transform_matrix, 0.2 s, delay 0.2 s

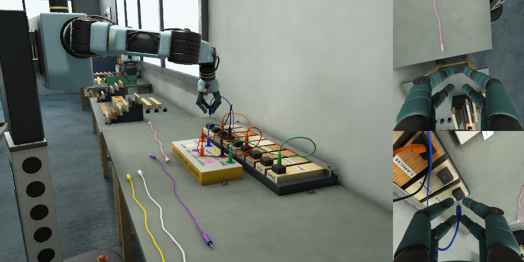R 566 -138 145, 21 22 -95, -73 69 0, 14, tips 19 -15 131, 19 15 131, -19 10 131, -19 -8 130. L 444 364 228, -4 -8 -100, -91 42 0, 14, tips 19 15 131, 19 -15 131, -19 -15 131, -19 15 131. Base. Camera -209 -1222 419, 53 81 -27, 83 -55 -2
right matrix: -0.656 -0.725 0.209 0.566 -0.691 0.689 0.220 -0.138 -0.303 0.000 -0.953 0.145; gripper: 0.014; thumb: 0.019 -0.015 0.131; index: 0.019 0.015 0.131; middle: -0.019 0.010 0.131; ring: -0.019 -0.008 0.130
left matrix: -0.421 -0.906 -0.036 0.444 -0.903 0.423 -0.078 0.364 0.086 0.000 -0.996 0.228; gripper: 0.014; thumb: 0.019 0.015 0.131; index: 0.019 -0.015 0.131; middle: -0.019 -0.015 0.131; ring: -0.019 0.015 0.131
base: 0.000 0.000 0.000

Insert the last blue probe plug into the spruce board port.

right matrix: -0.657 -0.725 0.208 0.566 -0.691 0.689 0.219 -0.137 -0.302 0.000 -0.953 0.132; thumb: 0.019 -0.015 0.132; middle: -0.022 0.000 0.127; ring: -0.020 0.001 0.126
left matrix: -0.421 -0.906 -0.037 0.444 -0.903 0.423 -0.079 0.364 0.087 0.000 -0.996 0.228; gripper: 0.013; thumb: 0.019 0.015 0.132
